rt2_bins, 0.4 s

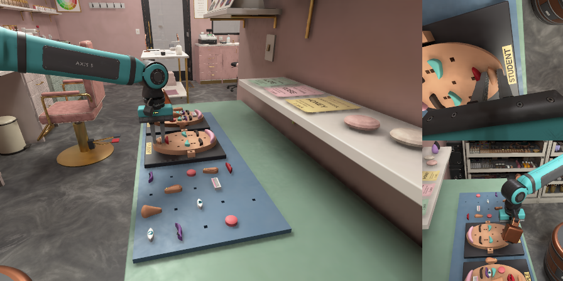R 676 391 59, 0 -1 -100, -99 -14 0, 18. Camera 802 -376 418, 7 90 -43, 100 -8 -1

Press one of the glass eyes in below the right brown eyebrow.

0 133 117 147 129 127 109 213
